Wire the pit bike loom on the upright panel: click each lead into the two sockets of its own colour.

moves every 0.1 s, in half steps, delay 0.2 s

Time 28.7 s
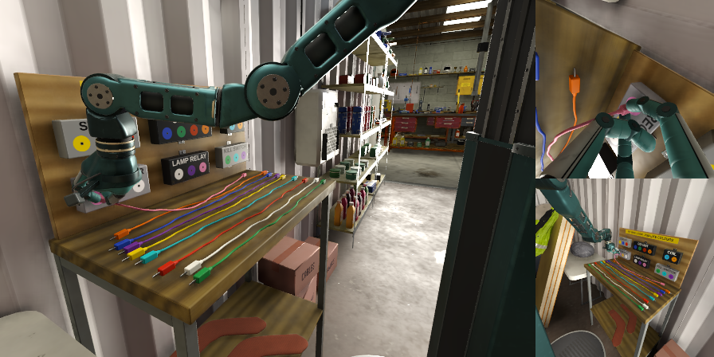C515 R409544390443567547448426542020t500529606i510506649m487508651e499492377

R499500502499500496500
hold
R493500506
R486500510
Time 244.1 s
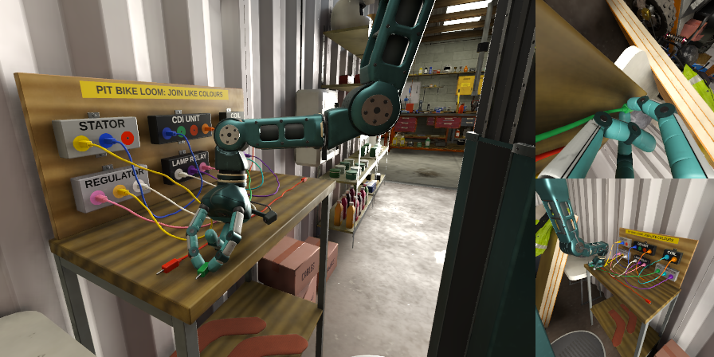C515 R472561356480563425484422439021t500530607i511507652m488507653e545500384

Rt500500499
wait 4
R502492499e502490499
R502478499e502476499
R500468500e500466500
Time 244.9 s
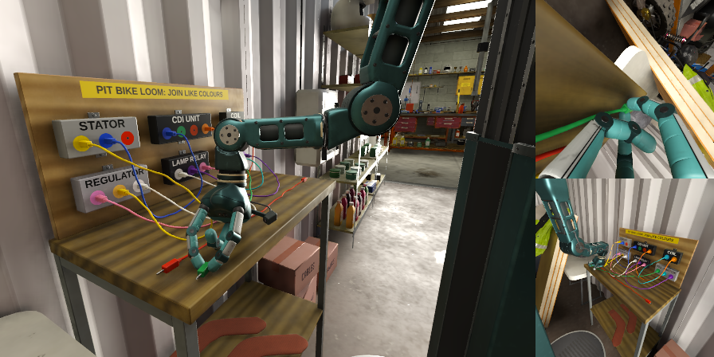C515 R472561356480562425484422440021t500530605i511506652m488507653e545499384

R500472500e500470500
hold
hold
hold
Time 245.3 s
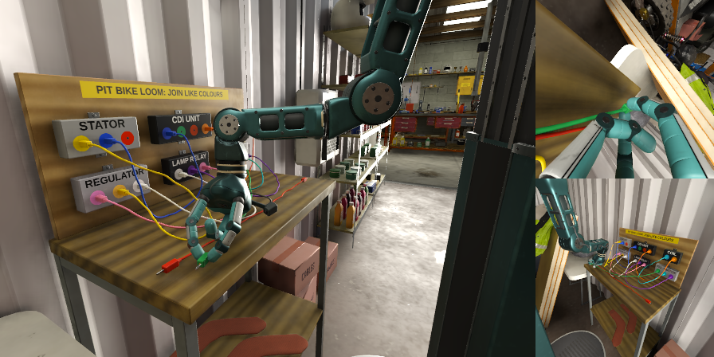C515 R472556356480563425484422439020t500530606i511506652m488507653e545494384

hold
hold
R500492513500508500500
R500484527500516500500
